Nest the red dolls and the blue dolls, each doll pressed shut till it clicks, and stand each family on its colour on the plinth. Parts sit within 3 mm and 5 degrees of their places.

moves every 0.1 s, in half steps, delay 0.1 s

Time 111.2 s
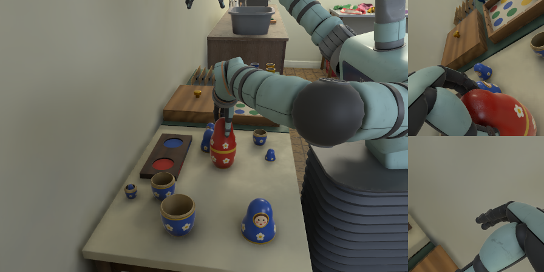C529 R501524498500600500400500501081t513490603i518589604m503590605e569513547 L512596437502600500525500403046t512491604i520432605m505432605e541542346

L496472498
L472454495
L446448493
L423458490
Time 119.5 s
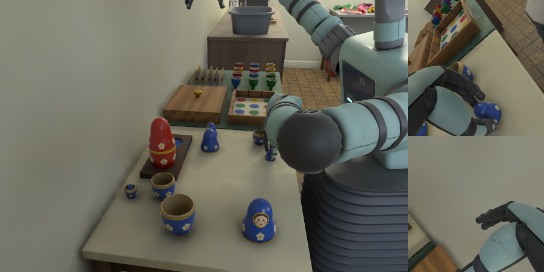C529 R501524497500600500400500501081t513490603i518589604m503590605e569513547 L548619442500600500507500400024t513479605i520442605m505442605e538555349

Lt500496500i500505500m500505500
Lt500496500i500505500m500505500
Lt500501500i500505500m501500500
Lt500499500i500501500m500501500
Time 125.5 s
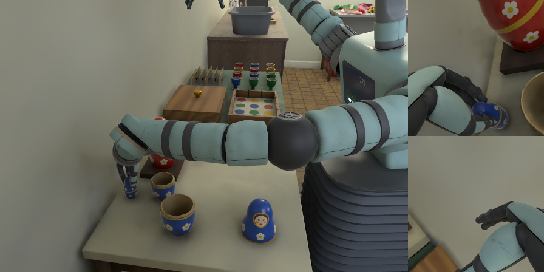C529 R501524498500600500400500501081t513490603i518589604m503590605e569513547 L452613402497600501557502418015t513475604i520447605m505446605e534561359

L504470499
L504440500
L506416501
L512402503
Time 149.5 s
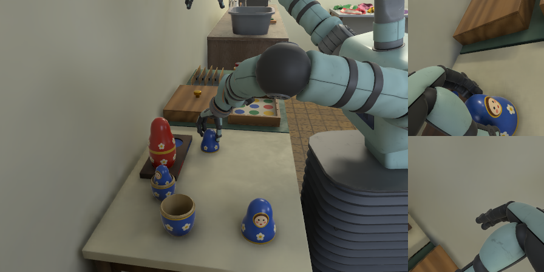C529 R501524498500600500400500501081t513490603i518589604m503590605e569513547 L503614458501600500570500429044t513489605i520433605m505433606e533537376

Lt500496500i500505500m500505500
Lt500501500i500505500m500501500
Lt500496499i500501500m500502499
Lt501487498i500504499m500505498
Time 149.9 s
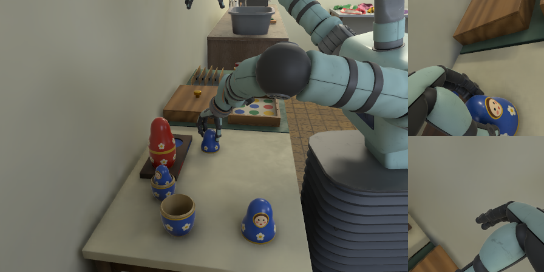C529 R501524498500600500400500501081t513490603i518589604m503590605e569513547 L503614458501600500570500429039t513489605i520437606m505436606e533537376

Lt501480496i499507498m500508497
Lt501480496i499508498m500509497
L502494498t501480496i499510498m500510497
L502480498
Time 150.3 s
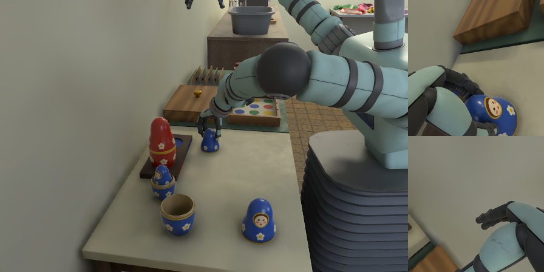C529 R501524498500600500400500501081t513490603i518589604m503590605e569513547 L503614458501600500570500429036t513486604i520437605m505437605e533537376

L502460496500502502500
L501438494500504502500e513460494
L497422488500504500500e518452486
L489414472500506500500
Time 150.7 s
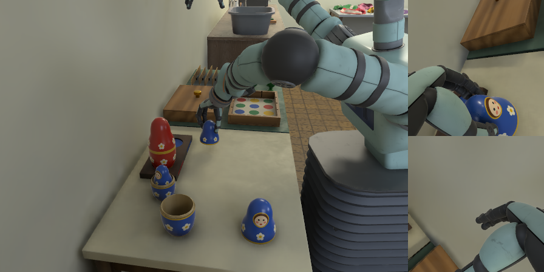C529 R501524498500600500400500501081t513490603i518589604m503590605e569513547 L503602457500600500569500427036t512486604i520438605m505437605e536528374

L479412455500506500500
L470428436500506500500
L461442423500506500500
L456456416500506500500
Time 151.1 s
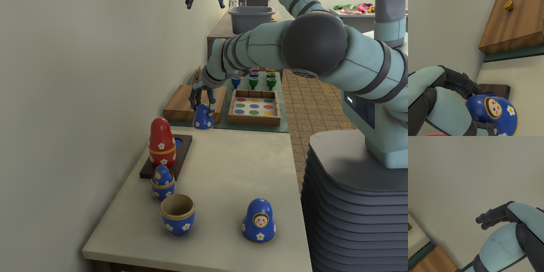C529 R501524498500600500400500501081t513490603i518589604m503590605e569513547 L496586444500600500565500424036t512486604i520438605m505437605e541524361

L454464412500506500500
L454468412498506500500
L454468412498504500500
L454470412500504500500
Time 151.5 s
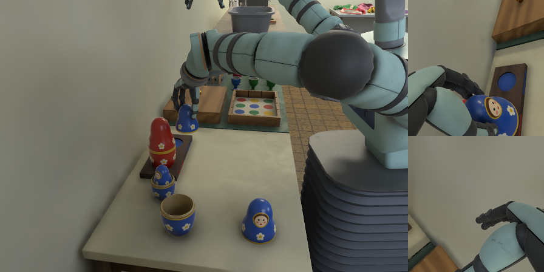C529 R501524497500600500400500501081t513490603i518589604m503590605e569513547 L485579425500600500562500422036t512486604i520438605m505437605e544528348

L454474412500506500500
L454492414500506502500t503480496m500510498e503524478
L457516420500506502500e500528484
L471538442
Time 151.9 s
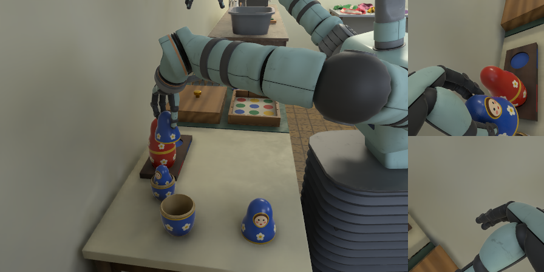C529 R501524497500600500400500501081t513490603i518589604m503590605e569513547 L475578406500600501558501419036t513486604i520438605m505437605e546534342

L486550468498504500500
L496542485
L500528496500502502500
L502516500
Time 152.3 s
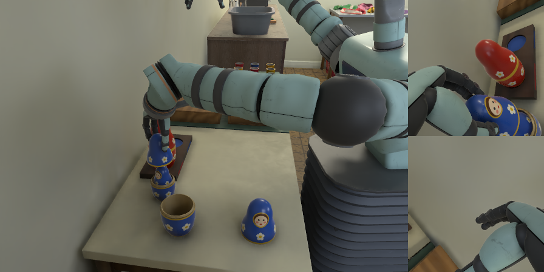C529 R501524497500600500400500501081t513490603i518589604m503590605e569513547 L472587401500600500556500417036t514486605i520438605m505437605e545539340

L504506500
L504500500
hold
hold
hold
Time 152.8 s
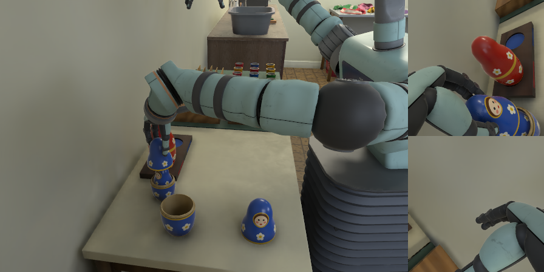C529 R501524497500600500400500501081t513490603i518589604m503590605e569513547 L472589401500600500556500417036t514486605i520438605m505437605e545540340

hold
L502496502
Lt500480495
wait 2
L506520503498500500500
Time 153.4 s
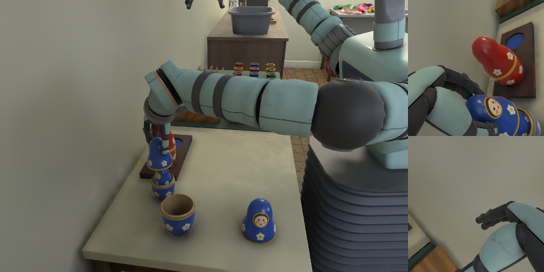C529 R501524497500600500400500501081t513490603i518589604m503590605e569513547 L472589402500600500556500417036t513486604i520438605m505437605e545540340

L508542503496500500500
L504550502496500500500
L502546500
L502530498
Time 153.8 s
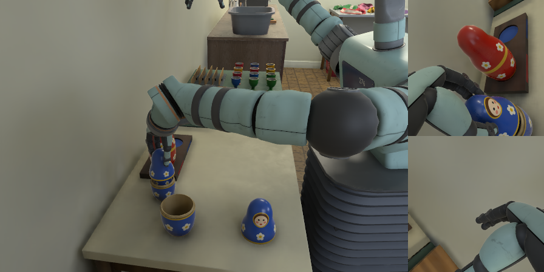C529 R501524497500600500400500501081t513490603i518589604m503590605e569513547 L473599402500600498556498417036t513486604i520438605m505437605e543544341

L504512499
L504506500
L502506500
L502508500
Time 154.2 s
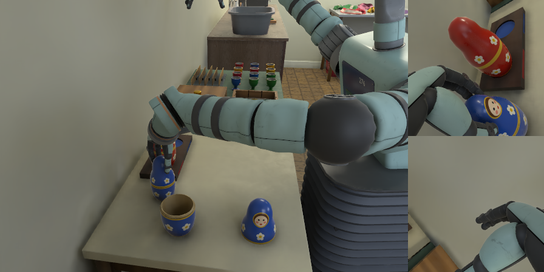C529 R501524497500600500400500501081t513490603i518589604m503590605e569513547 L473602402500600498556499417036t513486604i520438605m505437605e543546341

L502512500
hold
Lt502480496
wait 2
L502490498e497492506
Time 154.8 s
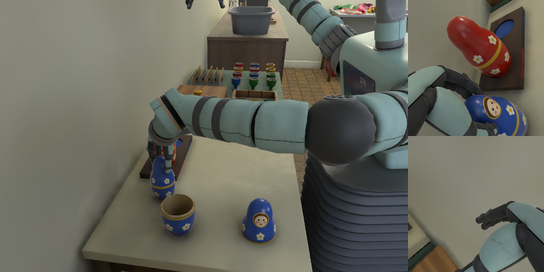C529 R501524497500600500400500501081t513490603i518589604m503590605e569513547 L473602402500600498556499417036t513486604i520438605m505437605e543546341

L502470498500502500500
L502442496500504500500
L509422489500508500500
L518414470500510500500
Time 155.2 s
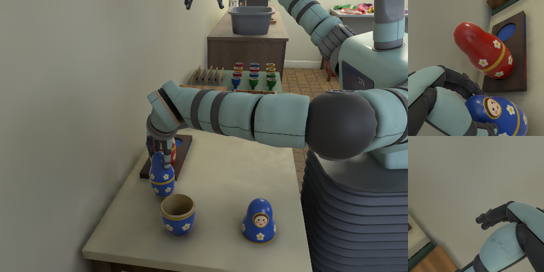C529 R501524497500600500400500501081t513490603i518589604m503590605e569513547 L473596402500600498555498416036t513486604i521438605m505437605e544543341

L524422449500512500500
L531446427500512500500
L535472416500512500500e540492457
L534492422500510498500
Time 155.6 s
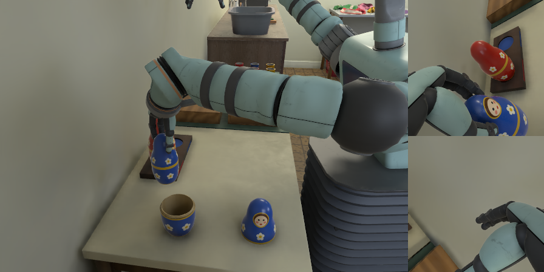C529 R501524498500600500400500501081t513490603i518589604m503590605e569513547 L477581391499600498548499412036t513486604i521438605m505437605e550538334

L530500435500508498500
L521506456
L513506473500504500500
L508506487
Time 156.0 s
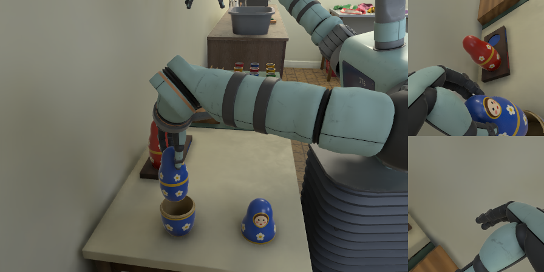C529 R501524497500600500400500501081t513490603i518589604m503590605e569513547 L483581377499600498543499409036t513486604i521438605m505437605e558539326

hold
L502500500
hold
Lt503480496
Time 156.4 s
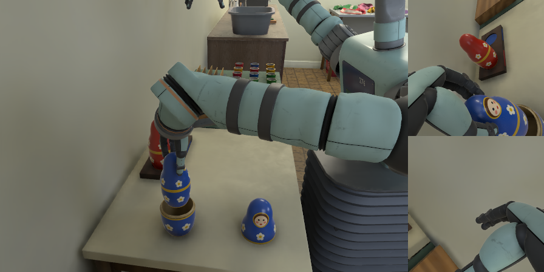C529 R501524497500600500400500501081t513490603i518589604m503590605e569513547 L484582375499600498541499409036t513486604i521438605m505437605e559539325

hold
L504498500
L504506500500500502500
L504514500500500504500
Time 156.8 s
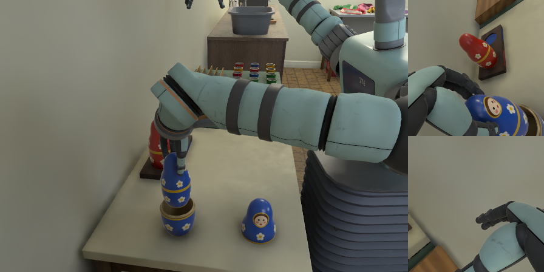C529 R501524497500600500400500501081t513490603i518589604m503590605e569513547 L484583375499600498541499409036t514486604i521438605m505437605e559540325

L504524500
L504532500
L502534500
L502534500t500481496m500510497
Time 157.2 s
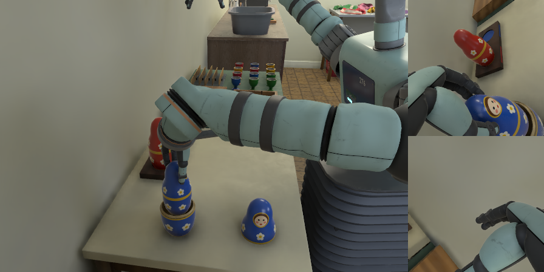C529 R501524497500600500400500501081t513490603i518589604m503590605e569513547 L484589375498600498541499409036t514486604i521438605m505437605e559543324

L504536502
L504534502
L502526500
L502518500
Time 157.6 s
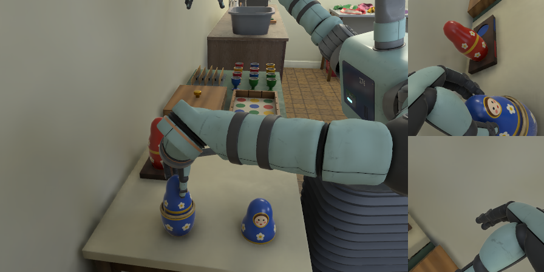C529 R501524497500600500400500501081t513490603i518589604m503590605e569513547 L484598375498600498541499409036t514486604i521438605m505437605e559546324

L502510500
L504504500
hold
L502498500
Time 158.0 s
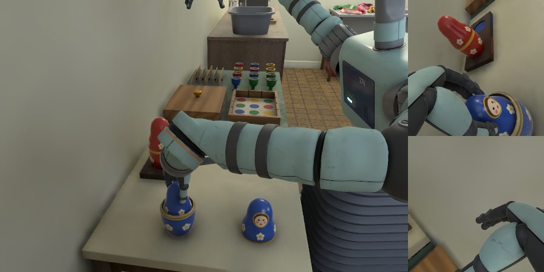C529 R501524497500600500400500501081t513490603i518589604m503590605e569513547 L484601375498600498541499409036t514486604i521438605m505437605e559547323

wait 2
Lt500485497i498507499m500508498
Lt500495500i499502500m500503500
Lt500501500i500499500m500499500
Lt500501500m500499500
Lt500501500i500498500m500498500
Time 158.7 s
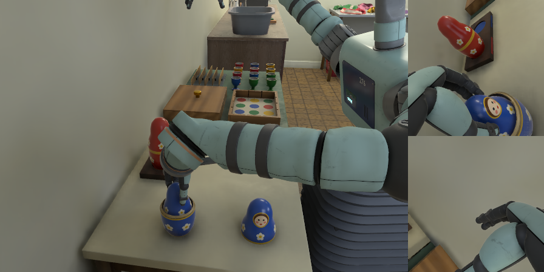C529 R501524497500600500400500501081t513490603i518589604m503590605e569513547 L484601375498600498541499409040t514488605i520436605m505435606e558547324

Lt500502500i500498500m500498500
Lt500504500i500495500m500495500
hold
Lt499502500m500497500
Lt499500500
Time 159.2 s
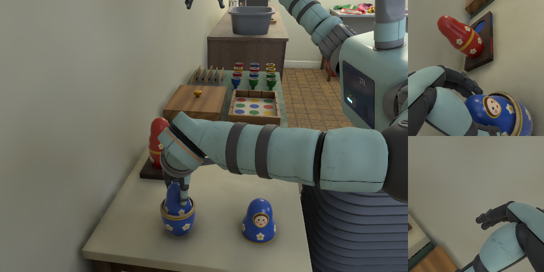C529 R501524497500600500400500501081t513490603i518589604m503590605e569513547 L484601375498600498541499409048t513491605i520431605m505431606e558547323

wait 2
L502480500t500505500i500494500m500495500e495490505
L504462500t500509500i500490500m500491500e497480506
L514446500
L528442499
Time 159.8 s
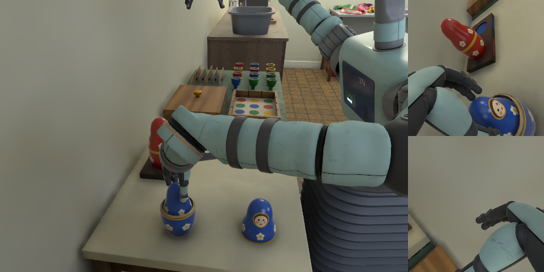C529 R501524497500600500400500501081t513490603i518589604m503590605e569513547 L485596375498600498541499409060t513497605i520424605m505424606e560543323

L557462497500500498500
L583486494
L594502491502500498500
L596512492
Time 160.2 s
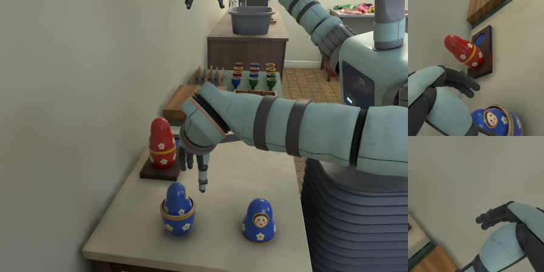C529 R501524497500600500400500501081t513490603i518589604m503590605e569513547 L498589374498600498542499409066t513500605i520421605m505422606e573539316

L596518492
L592520493500500496500
L579518494
L565518496502502496500
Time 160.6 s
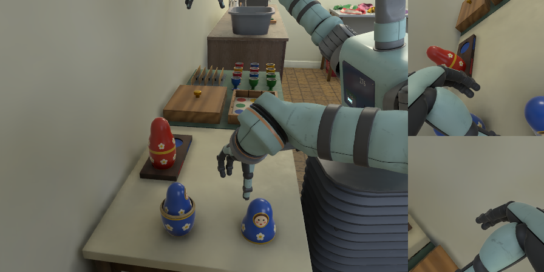C529 R501524497500600500400500501081t513490603i518589604m503590605e569513547 L518594372499600499542500409066t513500605i520421605m505422606e588537311

L545516497
L527514497
L514510500
L508504501
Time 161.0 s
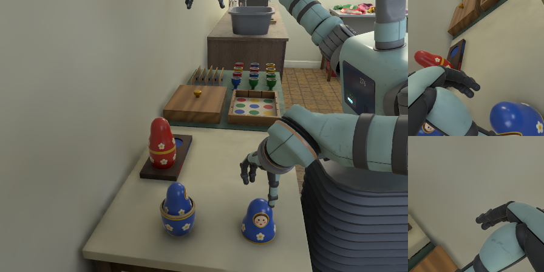C529 R501524497500600500400500501081t513490603i518589604m503590605e569513547 L526597371500600500541500409066t513500605i520421605m505422606e593537310

hold
hold
hold
L502520500
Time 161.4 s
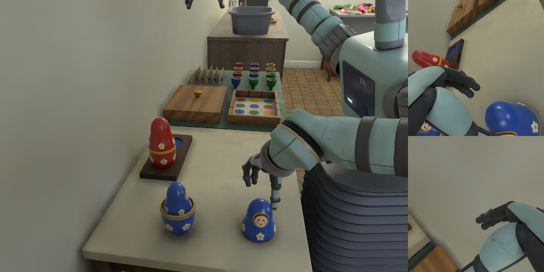C529 R501524497500600500400500501081t513490603i518589604m503590605e569513547 L527598371500600500541500409066t513500605i520421605m505422606e593537310

L502542500
L502548500
L502544500
L502530500
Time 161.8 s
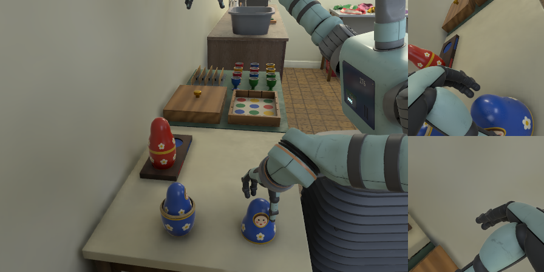C529 R501524497500600500400500501081t513490603i518589604m503590605e569513547 L527608371500600500541500409066t513500605i520421605m505422606e590539310

L502516500
L502506502
L502500502
hold
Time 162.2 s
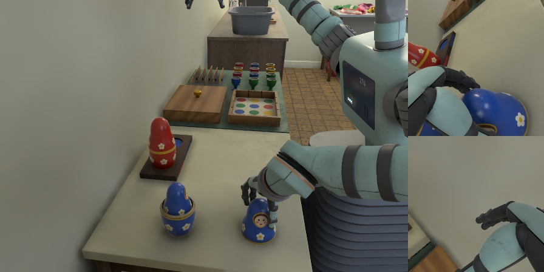C529 R501524497500600500400500501081t513490603i518589604m503590605e569513547 L527611371500600500541500409066t513500605i520421605m505422606e590540310

hold
Lt500497500i500504500m500502500
Lt500495500i500506500m500505500
Li500506500
Lt500495500i500506500m500505500
Lt500495500i500506500m500505500
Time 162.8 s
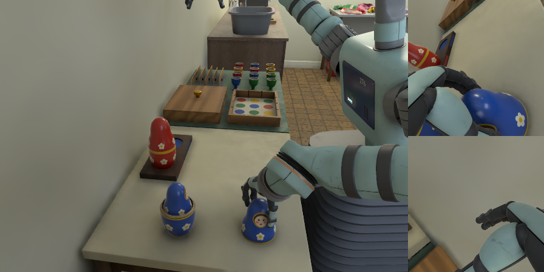C529 R501524497500600500400500501081t513490603i518589604m503590605e569513547 L527611371500600500541500409057t513496605i520427605m505426606e590540310

Li500506500m500505500
Lt500496500i500506500m500505500
Lt500501500i499500500m500505500
Lt500499500i499501500m500501499
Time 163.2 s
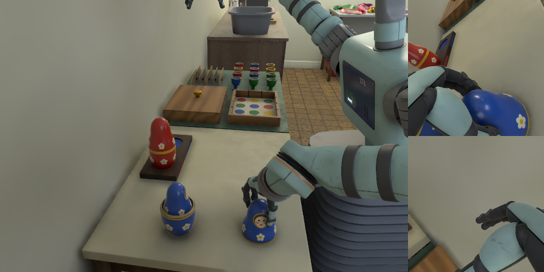C529 R501524497500600500400500501081t513490603i518589604m503590605e569513547 L527611371500600500541500409049t513493605i521432605m505431606e590540310

Lt500489500i499504500m500504499
Lt501479498i499509499m500507498
Lt501474496i499512499m500511498
L502494500t502476496
L502482500t502476496i499513498m500512497
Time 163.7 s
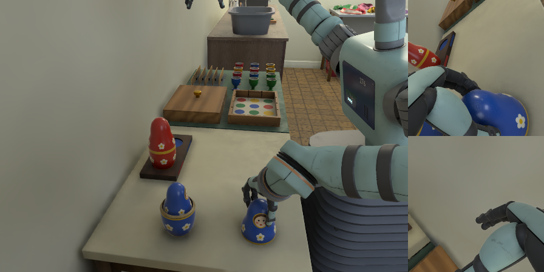C529 R501524497500600500400500501081t513490603i518589604m503590605e569513547 L527611371500600500541500409046t513491605i520432605m505432605e590540310

L500464502i499514498m500513497
L492444503
L482432502
L463428504
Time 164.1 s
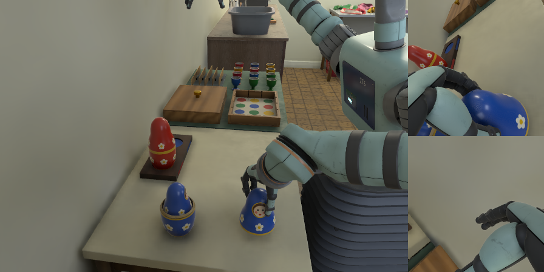C529 R501524497500600500400500501081t513490603i518589604m503590605e569513547 L525600371500600500541500409046t513491605i520433605m506432605e591538310

L447428506e462490511
L435434506e445494517
L429440507
L427444507500498502500
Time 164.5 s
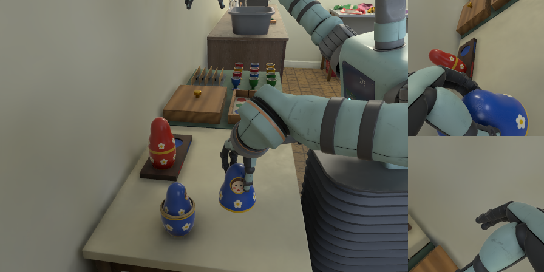C529 R501524497500600500400500501081t513490603i518589604m503590605e569513547 L511586373501600500541500409046t513491605i520433605m506432605e580537313

L425446507
L422452509
L422458509
L431474508
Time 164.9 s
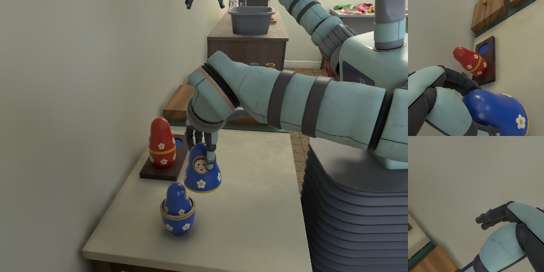C529 R501524497500600500400500501081t513490603i518589604m503590605e569513547 L493576374501600500541500409046t513491605i520433605m506432605e566537321

L443492505e449504536
L466508502e469504522
L486516500
L498512500
